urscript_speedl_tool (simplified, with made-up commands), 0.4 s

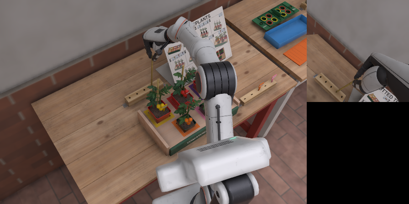R -1 1075 1027, -4 100 6, -68 -7 73, 0, tips 21 55 177, 24 78 179, 9 61 92, -14 58 83, -31 58 75. Base. Camera 2119, 0 82 58, 100 0 0

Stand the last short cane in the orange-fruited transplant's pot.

speedl(in_tool([0.002, 0.000, -0.138, 0.00, 0.00, 0.00]), a=5)
rq_move(255)
set_thumb([0.002, 0.000, 0.001])
set_index([0.000, 0.000, 0.000])
set_middle([0.000, 0.007, -0.005])
set_ring([-0.002, 0.005, -0.006])
set_little([-0.001, 0.001, -0.005])
set_base([0.000, 0.000, 0.000])
